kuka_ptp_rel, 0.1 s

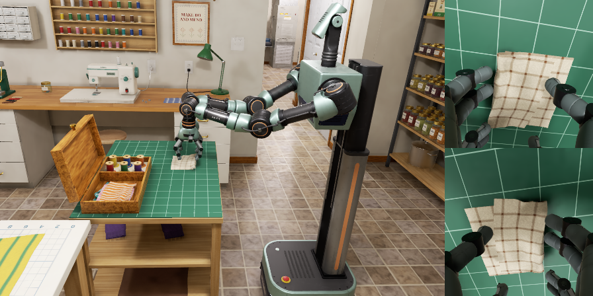R joints 56 -19 46 -9 -102 -163, 652 -51 913, 1 3 -100, -100 7 -1, 59, tips 0 -39 145, 12 38 147, -12 38 147. L joints 57 -19 45 -10 -102 -160, 651 47 913, 1 -2 -100, 99 11 1, 60, tips 0 39 145, 12 -38 146, -12 -38 147. Torso joints 700. Base. Camera 583 1492 1582, -5 -92 -40, -100 4 3

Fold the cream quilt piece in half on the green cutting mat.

R: PTP_REL {A1 0.80, A2 0.21, A3 -1.75, A4 0.40, A5 0.82, A6 0.19}
R: GRIP(59.6)
L: PTP_REL {A1 0.82, A2 0.22, A3 -1.78, A4 0.42, A5 0.83, A6 0.21}
L: GRIP(59.8)
SET_base({forward 5.8, left 0.0, turn_left 0.00})
